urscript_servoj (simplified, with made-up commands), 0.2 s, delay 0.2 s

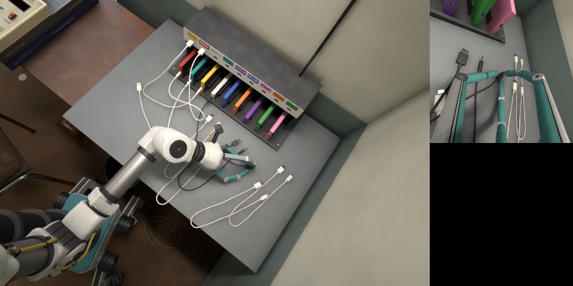R joints -2 -5 19 99 -49 -65 123, 420 -565 17, 24 -76 -60, -75 -53 38, 20, tips 0 -16 200, 14 8 199, -15 9 200. Torso joints 464. Base. Camera 180 -464 841, 32 3 -95, 33 -94 8
servoj([-0.0431, -0.0809, 0.3345, 1.7254, -0.8482, -1.1276, 2.1526])
rq_move(226)
set_thumb([0.000, -0.016, 0.200])
set_index([0.014, 0.008, 0.199])
set_middle([-0.015, 0.009, 0.200])
set_torso([0.464])
set_base([0.000, 0.000, 0.0000])

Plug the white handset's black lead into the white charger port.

servoj([-0.0468, -0.0740, 0.4128, 1.8599, -0.5516, -1.1612, 2.0401])
rq_move(227)
set_index([0.013, 0.007, 0.199])
set_middle([-0.015, 0.008, 0.200])
set_base([0.000, 0.000, 0.0001])
